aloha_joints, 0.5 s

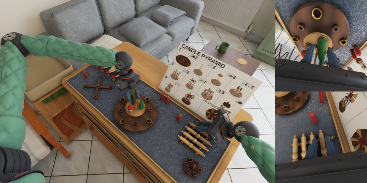R joints 100 58 -106 111 -55 47 -50, 732 -170 820, 4 71 -70, 100 -6 0, 24. L joints 105 57 -100 122 114 -70 -45, 626 164 864, -10 -38 -92, 96 -28 1, 37. Torso joints 450. Camera 245 -160 1566, 48 38 -79, 63 -77 2
[1.828, 0.995, -1.749, 2.126, 1.982, -1.223, -0.792, 0.34, 1.749, 1.018, -1.847, 1.942, -0.951, 0.813, -0.881, 0.22, 0.450]

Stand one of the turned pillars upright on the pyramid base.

[1.870, 1.023, -1.748, 2.114, 2.015, -1.270, -0.792, 0.25, 1.737, 1.014, -1.880, 1.942, -0.959, 0.773, -0.896, 0.22, 0.451]
